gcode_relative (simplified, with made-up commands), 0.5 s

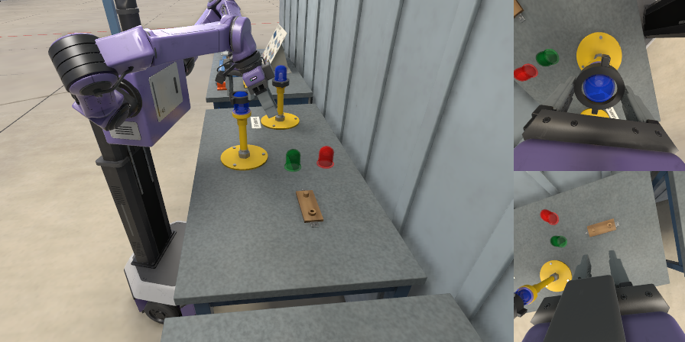R 517 -159 1103, 41 8 -91, 19 -98 0, 36. L 352 128 1036, 0 0 -100, -94 34 0, 83. Base. Camera 644 -917 1418, -18 81 -56, 98 21 -3

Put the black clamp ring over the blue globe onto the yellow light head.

T2 G91 G1 X0.1 Y0.1 Z-12.5 A0.0 B0.0 C0.0 S73.1
